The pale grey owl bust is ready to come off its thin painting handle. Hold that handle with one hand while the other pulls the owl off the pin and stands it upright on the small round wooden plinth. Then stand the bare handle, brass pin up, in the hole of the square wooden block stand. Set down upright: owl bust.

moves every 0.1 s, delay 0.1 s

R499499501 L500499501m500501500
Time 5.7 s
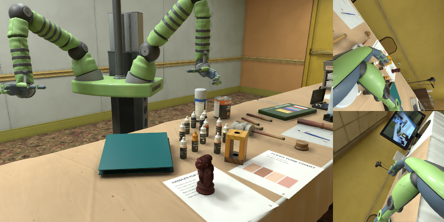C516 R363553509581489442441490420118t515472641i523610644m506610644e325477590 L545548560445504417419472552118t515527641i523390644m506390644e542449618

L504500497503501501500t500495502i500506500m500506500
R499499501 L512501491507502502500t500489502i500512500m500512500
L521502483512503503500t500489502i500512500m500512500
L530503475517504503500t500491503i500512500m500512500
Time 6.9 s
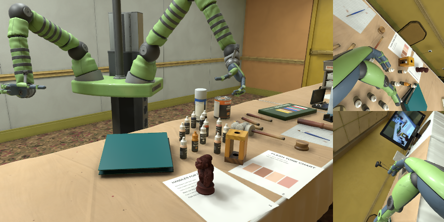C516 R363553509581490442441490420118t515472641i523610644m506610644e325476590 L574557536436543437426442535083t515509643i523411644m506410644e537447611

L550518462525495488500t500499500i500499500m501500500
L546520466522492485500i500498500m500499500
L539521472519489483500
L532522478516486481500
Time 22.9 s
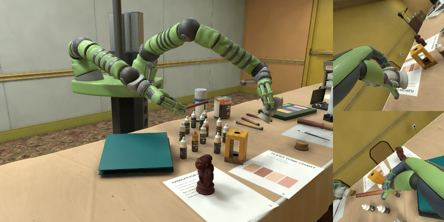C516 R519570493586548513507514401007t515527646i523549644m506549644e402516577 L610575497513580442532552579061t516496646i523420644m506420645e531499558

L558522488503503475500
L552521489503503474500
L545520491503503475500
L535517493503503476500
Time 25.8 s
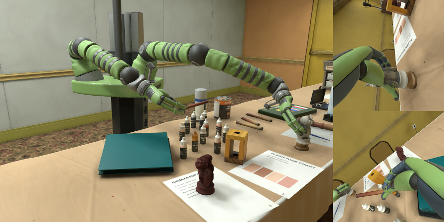C516 R519570493587548513507514401007t515527646i523549644m506549644e402516576 L638592492550567446558521579067t515500646i523417645m506418645e542523562

Lt500509497m500494499
Lt500507498
Lt500502499i500499500
R499498501500501499500 L496494503t500504499i500495500m500495499
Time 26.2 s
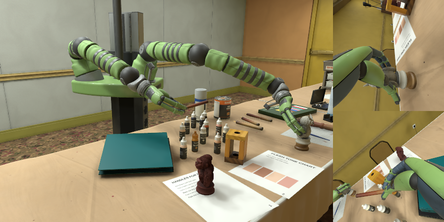C516 R519570493587548513507514401007t515527646i523549644m506549644e402516576 L637593492550567446558521579082t515508643i523411644m506411644e542523562

L491488505
R500498501501501498500 L483479509m500496500
R500498501 L474470512e473471482
R500498501501501498500 L466464515499500504500t500493501i500506500m500506500
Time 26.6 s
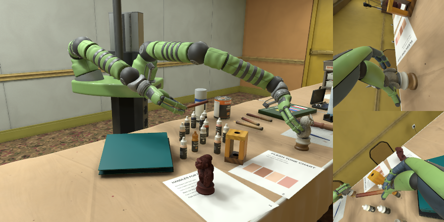C516 R519570493587547512506515401007t515527646i523549644m506549644e402516576 L635589493550567445558521579090t515511642i523407644m506406644e538518559

R500498501501501498500 L458460515498500509500t500487503i500512500m500512500
R500498501501501498500 L452461513497500516500t500488502i500512500m500512500
R501498501 L448466510497500521500t500488502i500512500m500512500
R500498501501501498500 L445472507496500525500t500488501i500512500m500512500
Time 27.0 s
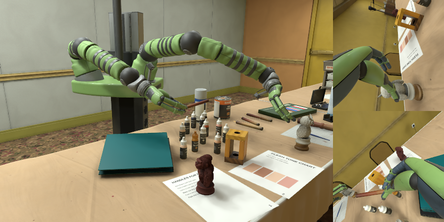C516 R520570493588546512506516401007t515527646i523549644m506549644e402517576 L622578497544570444556528578066t515499645i523418644m506418644e529504555

R501498501501501498500 L441476505496500527500t499490501i500512500m500512500e480464499
R500497501502501498500t500506500m500497499 L437478505496499527500t500494501i499503500m500502500e478465499
R500498501502501498500 L433479505496499527500t500499500i500501500m500501500e476465500
R500497500502501498500 L430480505496499527500t500497501i500502500m500501500e475464502
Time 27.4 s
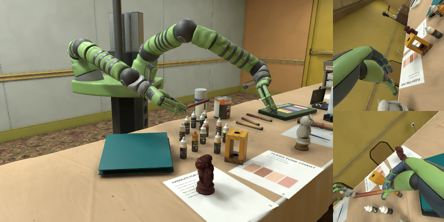C516 R520569493589544512505517402007t515527646i523549644m506549645e402517576 L604572499524577441545545577044t515488647i523429644m506428644e522492555

R501498501502501497500 L428481505495500527500t500490501i500508498m500506499e476465504
L427482504495500527500t499500500i500501500m500501500e477466505
R501498501501501497500 L427482504495500526500t500495500i499503499m500502499e478466507
R500498500501501498500 L427483504496500527500t500505499i500498501m500500501e479467508
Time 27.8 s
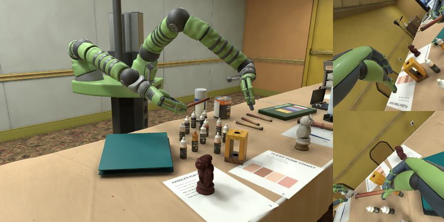C516 R521569492590541512505519402007t515527646i523549644m506549645e402519576 L581566500503578437530559575036t515483647i523433643m506431643e514481556

R500498500501501498500 L428483505496500527500m500501500e481469510
R500498501501501498500 L430483505496500527500e484472511
R500498501501501498500 L433483505496500527500e487475511
R500498501501501498500 L439483505495500526500e490478511
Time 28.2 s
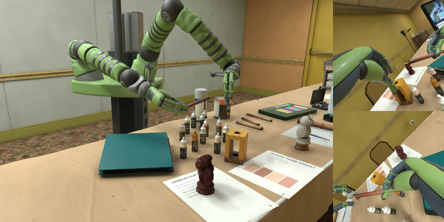C516 R521569492591539512504520402007t515527646i523549644m506549645e402519576 L558561500482573434512568572039t515486646i523432644m506432643e508471559

R500498501501501498500 L446484505496500525500e494482510
R500498501501501498500 L455486505496500523500
R500498501502501498500 L464487504497500520500
R500498501 L474490503497500515500
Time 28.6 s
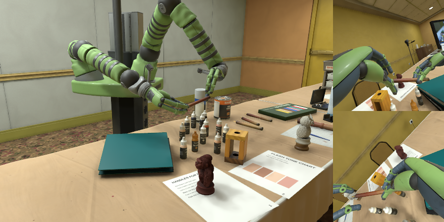C516 R521568492592537512504521402007t515527646i523549644m506549645e402520576 L541556502465563431493572569040t515487646i523432644m506432643e507466563

L484493502
R500498501
hold
hold
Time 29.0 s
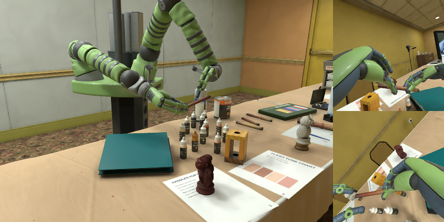C516 R521568492592536512503523403007t515527646i523549644m506549645e403520576 L536554502458558430486572568040t515487646i523432644m506432643e507464564

hold
L503505497t500497500i500502500m500502500
L506511492t500495500i500505500m500504500
L509516489t500495500m500504500
L509516489t500495500i500505500m500506500
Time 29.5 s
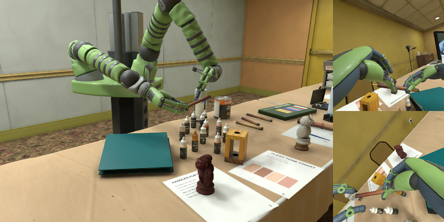C516 R521568492592536512503523403007t515527646i523549644m506549645e403520576 L537556500458558430486572568033t515483647i523435644m506435643e508467562

L507514492t500495500i500505500
L505511494t500495500i500505500m500504500
L503507496t500495500i500504500m500504500
Li500501499m500501500
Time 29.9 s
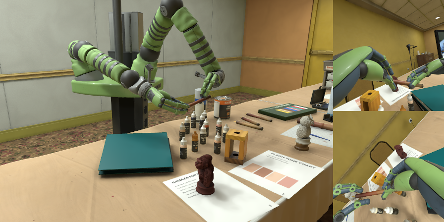C516 R522568492592536512503523403007t515527646i523549644m506549645e403520576 L539561497458558430486572568022t515477647i523441644m506440643e510472559

Li500501500m500501500
Lt500498500i500501500
Lt500495500i500503499m500502499
Rt501506500m500496497 Li500503500m500504500
Lt500496499i500504500
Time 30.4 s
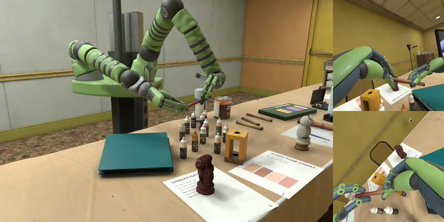C516 R521568492592536512503523403007t515527646i523549644m506549645e403520576 L540562497458558430486572568014t515472647i523444643m506442643e510472559

Lt500496499i500503501m500504501
Lt500501500i500504500m500505500
Lt500499500i500501499m500501499
Lt500495500i499503498m500501498
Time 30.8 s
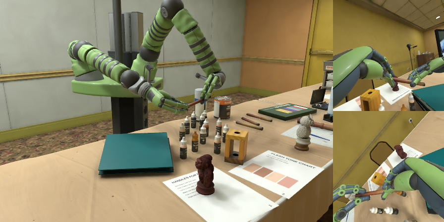C516 R521568492592536512503523403007t515527646i523549644m507549644e403520576 L540562497458558430486572568010t515471646i523447644m506446644e510472559

Lt501488500i499503498
Li499505499m500502499
Lm500503499
Li499506498
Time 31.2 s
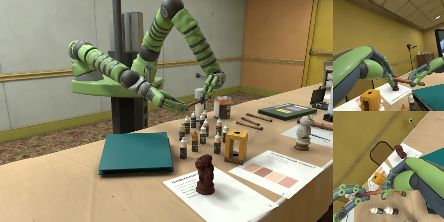C516 R522568492592536512503523403007t516527646i523549644m507549644e403520576 L539562497458558430486572568008t515468647i523446644m506444644e510472559

Lt500492499m500504498
hold
hold
Rt500503500i499498499m500498499
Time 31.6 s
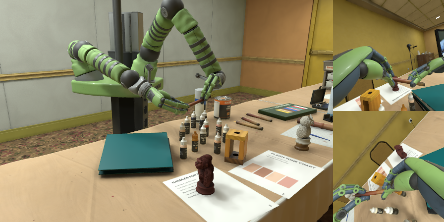C516 R522568492592536512503523403007t516527646i523549644m507549644e403520576 L539562497458558430486572568008t515468646i523447644m506445643e510472559

Rt501500500i500500501m500499500
Rt500499500i500501500m500501500
Rt500498500i500501499m500502499
Rt500497500i500502499m500503499
Rt500497500i500503499
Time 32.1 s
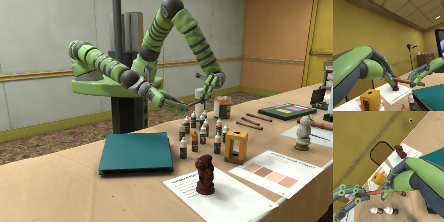C516 R522568492592536512503523403012t516525647i523552644m507552644e403520576 L539562497458558430486572568008t515468646i523447644m506445643e510472559

Rt499493500i500509500m500510500
Rt499495500
Rt499498500m500506500 Lt502492500
Rt500502500
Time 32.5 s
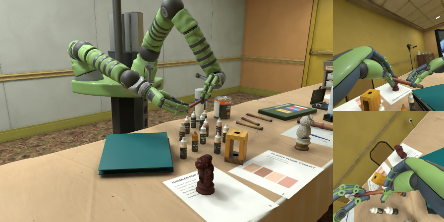C516 R521568492592536512503523403026t515520647i523560644m507561644e403520576 L540562497458558430486572568007t515468646i523447643m506445643e510472559

R492496498t500496500i500506500m499505500
R478492493t500490500i500511500m499511500
R465487486t500489499i500511500 L500498501500500498500
R456484482e462495487 L500498500500500497500e495502497
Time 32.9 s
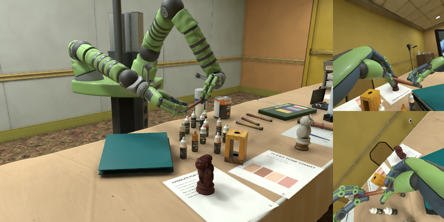C516 R517567490593536511503523403043t515512646i523570644m506570644e399519575 L540562497458558430486572568007t516468646i523447643m506445643e510472559

R461486485m500503500e467498490 L501498498501501494500
R473490490t500498500e477501494 L503498496501501491500
Re490502497 L505497493501502487500
L507496490502502484500
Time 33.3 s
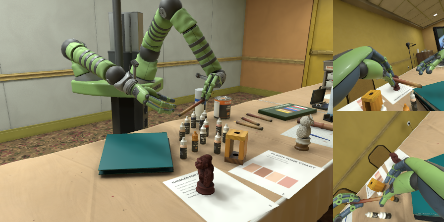C516 R507564486592536512503523403048t515510646i523572644m506573644e390518572 L541562496462562431492572569007t516468646i523447643m506445643e507472559

R498498501 L509494487502503480500
L511492483503503477500
L513489480503504475500
L516487477503503475500
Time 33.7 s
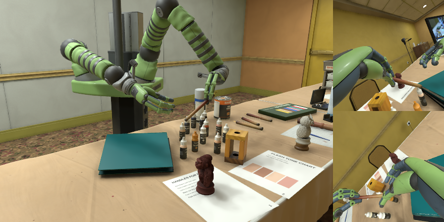C516 R507563486592536512503523403048t515509646i523572644m506573644e390518572 L545561491475570434510570570007t516468646i523447643m506445643e503471558

L517485475503504474500e481501495
L518485474503503474500e481503494
L519484473503504474500e481505493
L519484473503503474500e483506493
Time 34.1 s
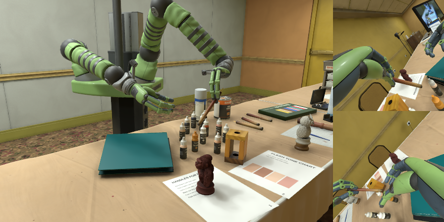C516 R507564486592536512503523403048t515509646i523572644m506573644e390518572 L551557483492577437531562572007t516468646i523447643m506445643e497471557

L519484473503504474500e484507493
L518485474502504474500e485509492
L518486475502504474500e485511491
L516489476502503474500
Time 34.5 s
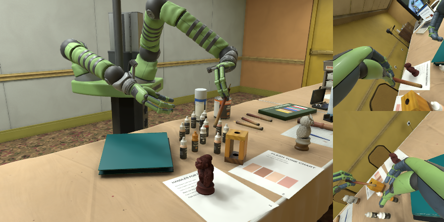C516 R507564486592536512503523403048t515509646i523572644m506573644e390518572 L558553475510578439549549572007t516468646i523447643m506445643e493473555

L514492478503503475500
L512494481503503477500
L510496485502503480500t500492500
L507497489502503483500
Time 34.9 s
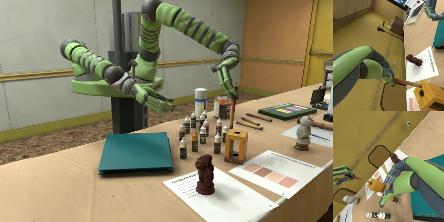C516 R507564486592536512503523403048t515509646i523572644m506573644e390518572 L563551468528576441562533571007t516468646i523447643m506445643e488476552

L505498493501502487500
L503498496
L501499499500500496500
hold
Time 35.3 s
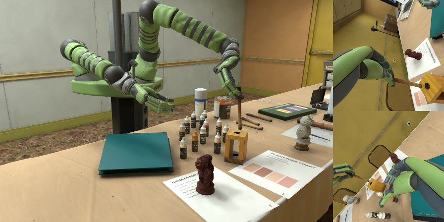C516 R507564486592536512503523403048t515509646i523572644m506573644e390518572 L565551466535573441567525570007t515468647i523447643m506445643e486478551

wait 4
L500498502
hold
hold
L500499502501500501500
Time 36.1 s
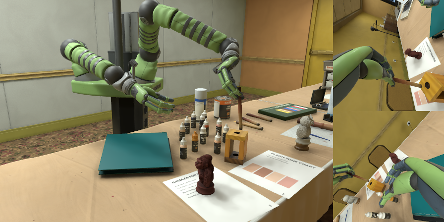C516 R507563486592536512503523403048t515509646i523572644m506573644e390518572 L565551466535573441567525570007t515468647i523447643m506445643e486478551

L501500501501500502500m500502499
L501500501503500504500
L501501501503500505500
L501501502504500505500
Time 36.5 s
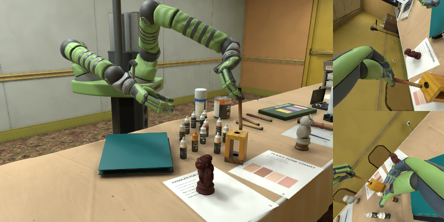C516 R507564486592536512503523403048t515509646i523572644m506573644e390518572 L566552466533575443566525571007t515468647i523447643m506445643e488478551

L501501502504500505500
L501500502503500504500
L501500501502500504500
L500503501
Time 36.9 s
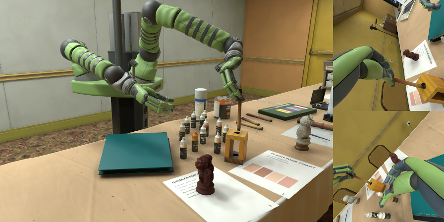C516 R507564486592536512503523403048t515509646i523572644m506573644e390518572 L566552467529579445564526572007t515468647i523447643m506445643e490478551

L500506501
L499508501e501510495
L499509501
L499507501
